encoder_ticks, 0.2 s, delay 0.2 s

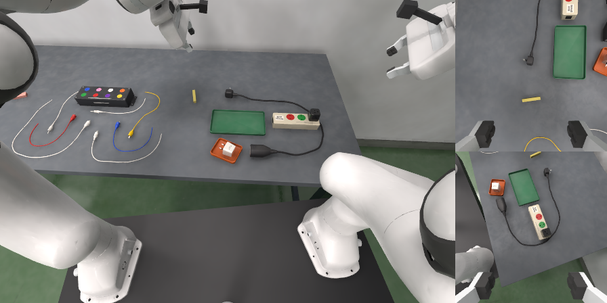R joints -30 -50 -8 146 28 88 80, 333 -452 351, 28 49 -83, 89 -46 2, 80. L joints 30 8 -7 105 28 58 94, 622 54 277, 3 -43 -90, -99 10 -8, 80. Camera -94 -7 652, 55 -5 -83, -9 -100 0
1702,1474,1959,3712,2368,3051,2956,80,2387,2137,1971,3241,2367,2708,3112,80

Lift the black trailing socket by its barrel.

1709,1453,1982,3727,2368,3051,2963,68,2393,2118,1975,3263,2347,2712,3108,68
